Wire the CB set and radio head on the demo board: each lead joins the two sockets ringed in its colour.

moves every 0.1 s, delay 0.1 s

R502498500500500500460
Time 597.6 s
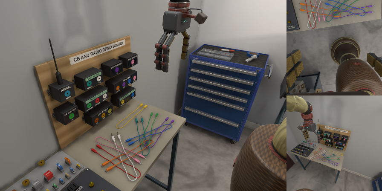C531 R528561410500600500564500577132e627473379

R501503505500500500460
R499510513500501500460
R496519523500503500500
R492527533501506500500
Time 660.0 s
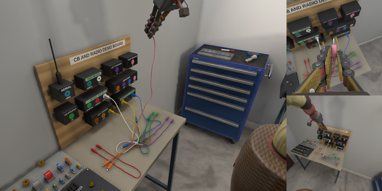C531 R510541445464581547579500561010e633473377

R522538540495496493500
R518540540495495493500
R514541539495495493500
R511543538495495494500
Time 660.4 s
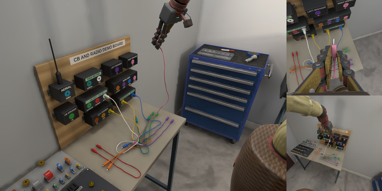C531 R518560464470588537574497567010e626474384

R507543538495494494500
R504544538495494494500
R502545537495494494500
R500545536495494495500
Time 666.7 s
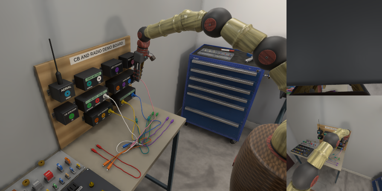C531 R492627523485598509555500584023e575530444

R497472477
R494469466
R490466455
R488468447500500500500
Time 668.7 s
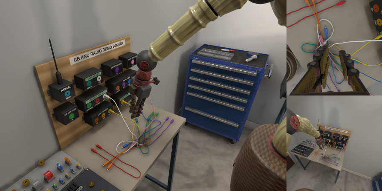C531 R491632431479597515440476576023e582496395

R517556510507473498500
R516556514506477498500
R514551518504485499500
R512544519503492500500
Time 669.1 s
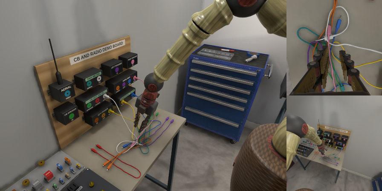C531 R497659436478596515415473545023e573509402

R508533515
R506524510
R502510506
R502502502500500500500
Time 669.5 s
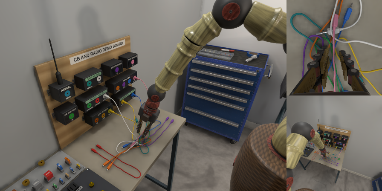C531 R499670441477596516414472543023e569516407

hold
R502498500
R501499501
R500501501
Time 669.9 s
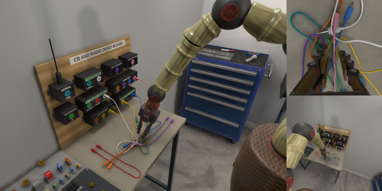C531 R499670441477596516414472543023e569516407

R500503501
R500507502
R499510502
R499510502
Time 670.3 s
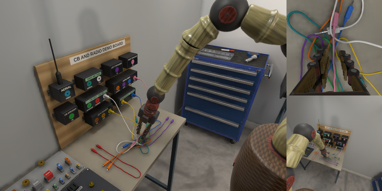C531 R499673442477596516414472543023e567518408

R499506501
hold
hold
hold
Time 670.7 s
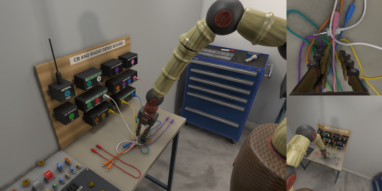C531 R498675442477596516414472543023e566520409

hold
R502499500500500500477
hold
hold
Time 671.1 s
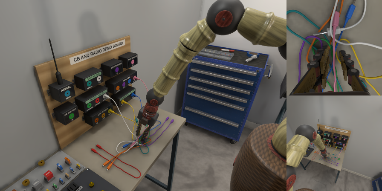C531 R498675442477596516414472543023e566520409

R501498500
hold
hold
hold
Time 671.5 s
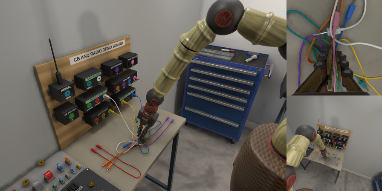C531 R498675442477596516414472543002e566520409

hold
hold
hold
hold
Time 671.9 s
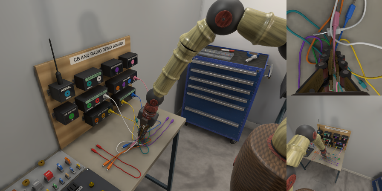C531 R498675442477596516414472543001e566520409

hold
hold
R502493500
R502488499
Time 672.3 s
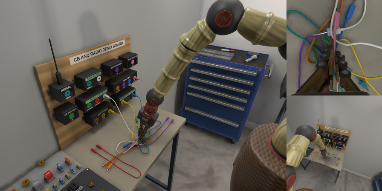C531 R498675442477596516414472543001e567520408

R502480497
R502477493500499500500
R502476484500496500500
R504483476500493500500
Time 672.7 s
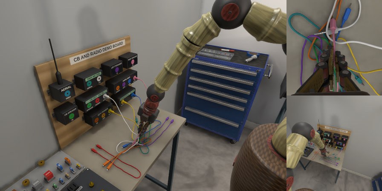C531 R499667439477596515413472541001e570514405

R503496472500492500500
R504510474500493500500
R503520481500495500500
R503522489499496500500
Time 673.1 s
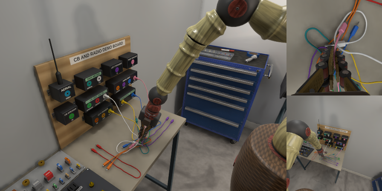C531 R500670429475596514409472532001e569514401

R502518495
R502512498
R501505499
hold
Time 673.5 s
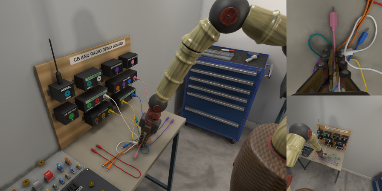C531 R500676428475596512409473531001e566518402

hold
hold
hold
R502498500500500500522
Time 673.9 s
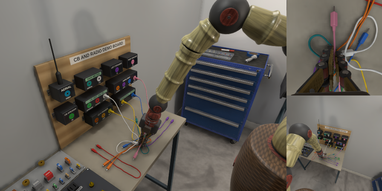C531 R500676428475596512409472531001e566518402

R502498500
hold
hold
hold
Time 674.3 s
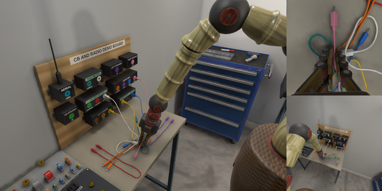C531 R500676428475596512409473531007e566518402

hold
hold
hold
hold
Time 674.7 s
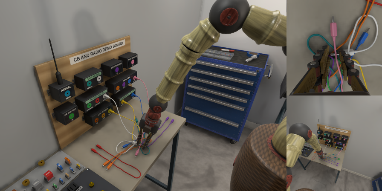C531 R500676428475596512409472530023e566518402

hold
R505492498
R510484494
R518475488498501498500
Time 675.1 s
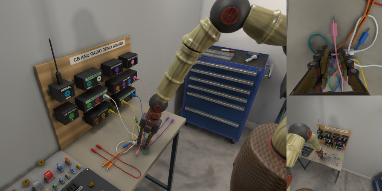C531 R501673427475596512409472530023e568515401

R526469481496501495500
R532464474493501493500
R536460469490501491500
R530455467489501489500
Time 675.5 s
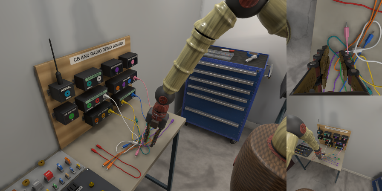C531 R513660417483599504407483534023e577502396

R516455470489501489500
R486474486489501488500
R460498505488501488500
R448522519489501489500
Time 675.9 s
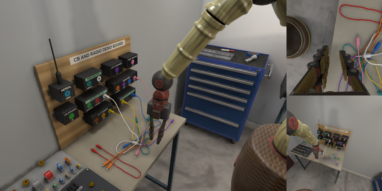C531 R510649411499600490407502536023e576501397

R453534523491501491500
R468538519495501495500
R481536513
R492529507
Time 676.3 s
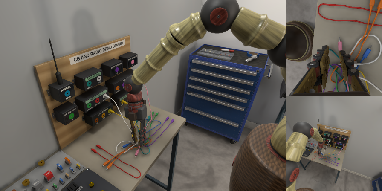C531 R494664418509598482408515537023e559521405

R498521503500500502500
R500511502
hold
R500499501
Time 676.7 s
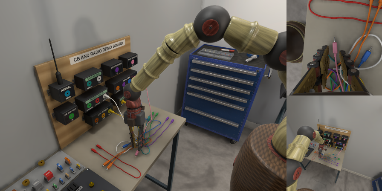C531 R493671419507598481408514537023e557526407

hold
hold
R502499498501500501500
R502501496503500502500
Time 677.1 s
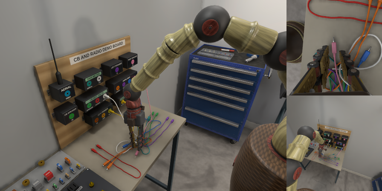C531 R493671419507598482408513537023e557526407

R503505495507499504500
R504509495511498506500
R504511496510499506500
R502511499506499504500
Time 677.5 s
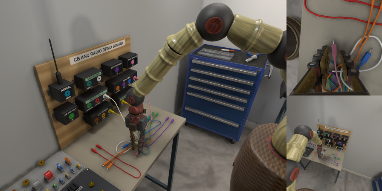C531 R494674417500600494407502536023e558523402

R501509501503500502500
R501506502
R502502501
hold
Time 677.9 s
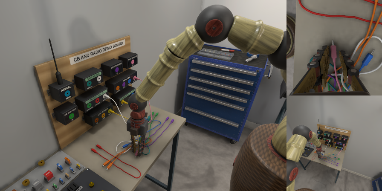C531 R494678418499600496407500536023e557525401

hold
hold
hold
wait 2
R501498501
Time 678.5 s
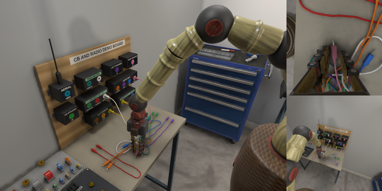C531 R494678417499600496407500536023e557525401

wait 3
R501498500500500500477
hold
hold
R502498500
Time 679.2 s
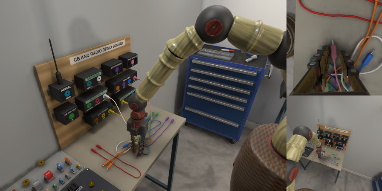C531 R494678418499600496407500536022e557525401

hold
hold
hold
hold
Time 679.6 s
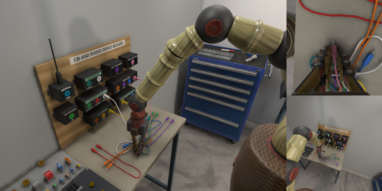C531 R494678418499600496407500536012e557525401

hold
hold
hold
hold
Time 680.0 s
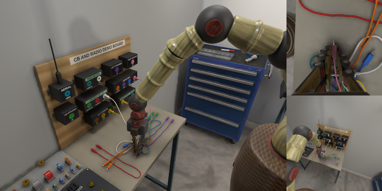C531 R494678418499600496407500536010e557525401

R501489501
R501478503
R501465511
R503459521
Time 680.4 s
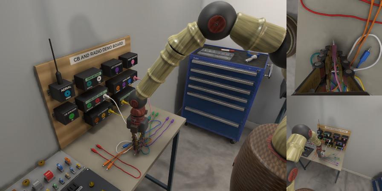C531 R494673419498600497407500536010e558522401

R504454533500505500500
R506453541500511500500
R505454545501520501500
R506456547501528501500
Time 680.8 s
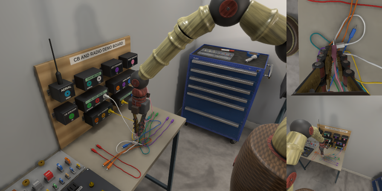C531 R495654433497600497411499546010e566513405

R507459547501533501500
R506459548501535501500
R506461548501536502500
R505462550501536502500
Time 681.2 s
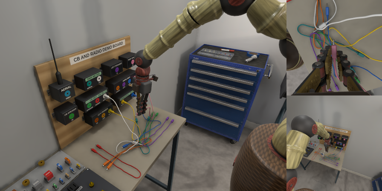C531 R497636455494600500447497585010e576505412

R506463550501536502500
R506464550501536503500
R506464550500535504500
R505464550500535504500
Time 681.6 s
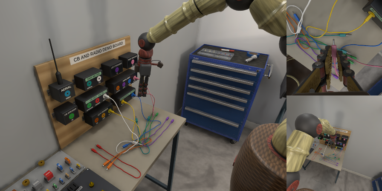C531 R499622475491599504495496600010e582503418

R504464552499535504500
R503466552499535504500
R502467553499531504500
R500467554500525504500
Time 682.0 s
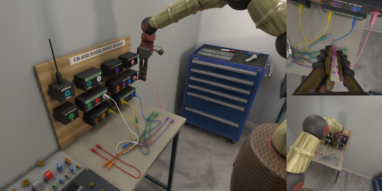C531 R500610494488599507537498593010e584504424

R497471551500516503500
R493476544
R489485532500502500500
R487491520
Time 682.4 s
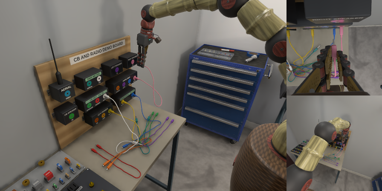C531 R497599515487599508555500583010e581514436

R491497508
R497498501
R502497498501500501500
hold
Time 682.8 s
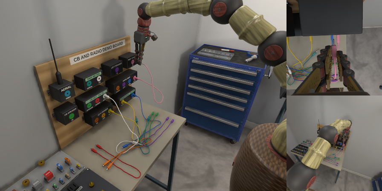C531 R494598518487599508555500583010e579517438

hold
hold
R500500500
R500500499
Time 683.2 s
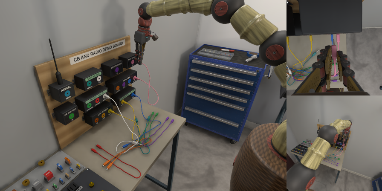C531 R494598518487599509555500583010e579517438

R500499499
R501499499
hold
hold
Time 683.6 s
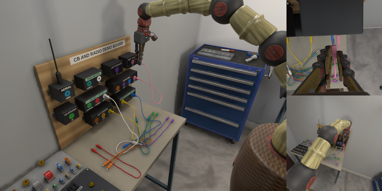C531 R494599518487599509555500583010e579517438

hold
hold
hold
hold
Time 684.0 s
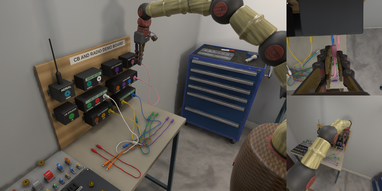C531 R494599518487599509555500583010e579517438

hold
hold
R500497499
R498497500
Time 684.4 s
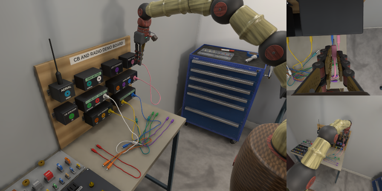C531 R494599518487599509555500583010e579517438

R496497502
R494499504501500501500
R493498505
R493498505502500502500
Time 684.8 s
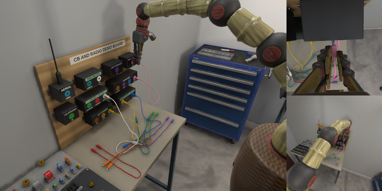C531 R491598519487599509555500583010e577520439

R491497506502500503500
R489497507
R487497509502500503500
R485497510
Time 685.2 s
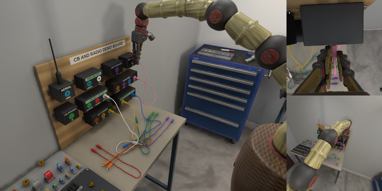C531 R490598520487599509555500583010e575524441

R485497510503500504500
R485497510
hold
hold
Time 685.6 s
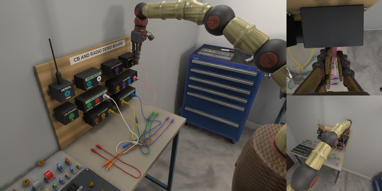C531 R489598520487599509555500583010e572530443

hold
R489497507503501503500
R494497504502501502500
R498497501501500501500
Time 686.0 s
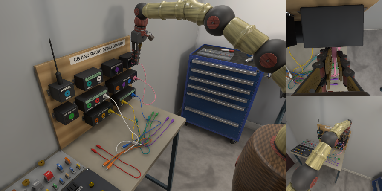C531 R489598520487599509555500583010e573528443

R502497498
R502498498
hold
R502497498500500500500
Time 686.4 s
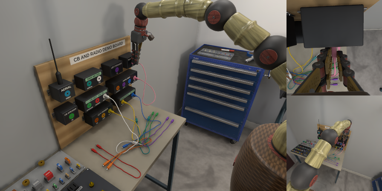C531 R489599520486599510555500583010e575524441

hold
hold
R502498498500500500513
hold
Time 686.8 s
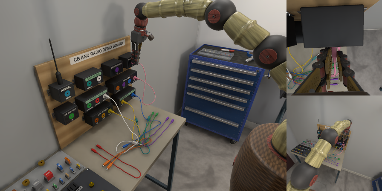C531 R489598520487599509555500583010e575523441

hold
hold
hold
hold
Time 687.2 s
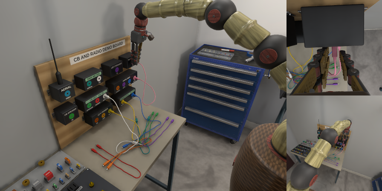C531 R489598520487599509555500583023e575523440

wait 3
R503498499
R504497498
R504496498
hold
